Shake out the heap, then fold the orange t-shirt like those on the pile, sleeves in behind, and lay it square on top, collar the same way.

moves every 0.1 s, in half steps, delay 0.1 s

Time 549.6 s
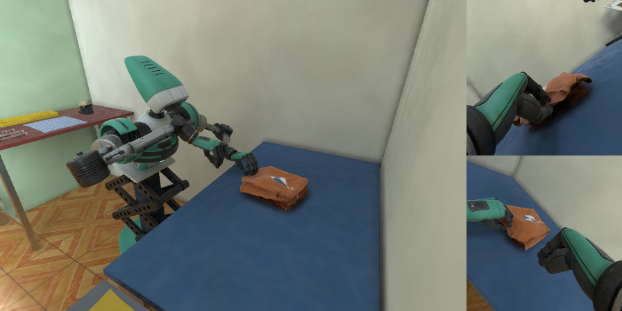C524 R486605470526597497596474487000t514539623i521548625m504549625r488551621l472553609e391582414 L522630497553565445455576546006t515473625i521451625m504451626r487452622l472450609e486623621

Lt504470487i498515493m501508496
Lt504475489
Lt504476489
Lt504473488i496516492m500508497
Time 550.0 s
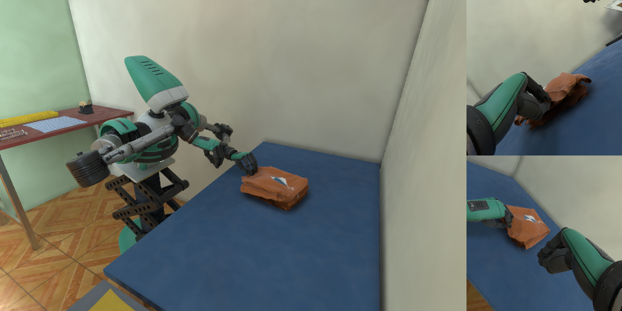C524 R486605470526597497596474487000t514539623i521549625m504549625r488551621l472553609e391582414 L522630497553565445455576546000t515462622i522453624m505454624r487453622l472451609e486623621

L501500498t504472487i496517491m500509496
Lt504471486
L503500499t505470485i496518490
L503500499t505469485i497519490m499509495
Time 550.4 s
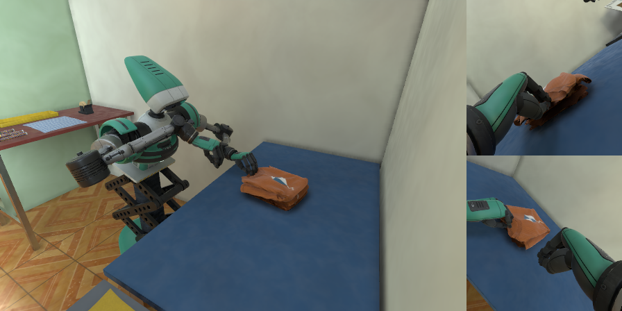C524 R486605470526597497596474487000t514539623i521549625m504549625r488551621l472553609e391582414 L522630497553565445455576546000t515461623i522453625m507454625r487453622l472451609e486623621

Lt505468484e503494499
Lt505468483i496520489m499510494
L503500499t506467482i497522488
Lt506467481m502510494
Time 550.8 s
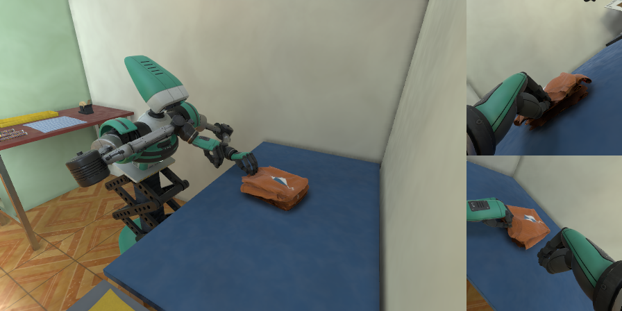C524 R486605471526597497596474487000t514539623i521549625m504549625r488551621l472553609e391582415 L522630497553565445455576546000t514460623i522452625m504454625r487453622l472451609e486622621

Ri500501500 Lt506466481i496522488m501511494
Lt506465480i496523488
L501500498t507464479i496523487
Lt507463477i496524486m502511493
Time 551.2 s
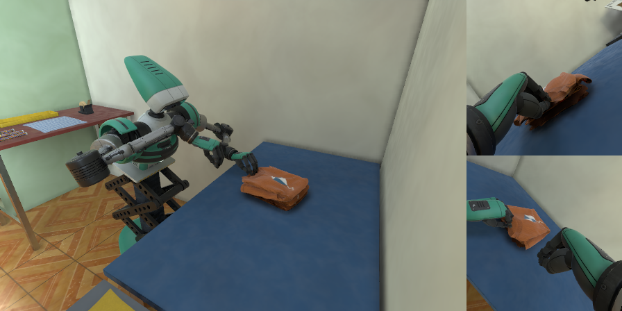C524 R486605470526597497596474487000t514539623i521548625m504549625r488551621l472553609e391582415 L522630497553565445455576546000t514459623i522453625m504454625r487453622l472451609e486622621

Lt507462477
Lt507462476m502512493
Li496525486
Lt508461476
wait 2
L500498500
L500496500502500501500
L503490499503500504500
L500484500503500506500t507464478i496523487m502511493
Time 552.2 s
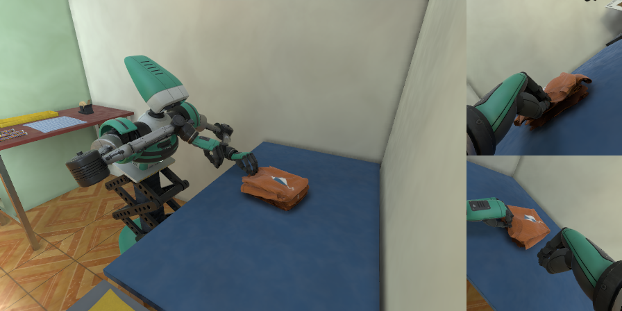C524 R486605470526597497596474487000t514539623i521548625m504549625r488551621l472553609e391582415 L522630496553565445455576547000t514459623i521453625m504454625r487453622l472451609e486622620

L500478500506500510500t506470484i497519490m501509495
L500476500507500513500t504477490i497515493m501507496
Ri500502500 L502474501509500516500t503483493i498512494m500505497
L502474501511500517500
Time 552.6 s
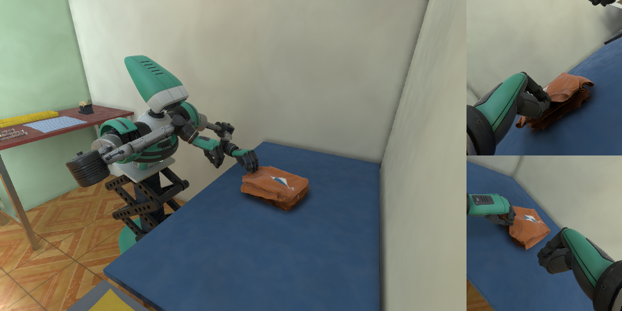C524 R486605470526597497596474487000t514539623i521548625m504549625r488551621l472553609e391582415 L522626496548571448450570550000t514459623i522453625m504454625r487453622l472451609e489618619

L504472497512502520500t504480492i498513494m502506497
Ri501502500 L505472496512504520500t504482493m501505497
L507474495512504520500
L509476496511504522500
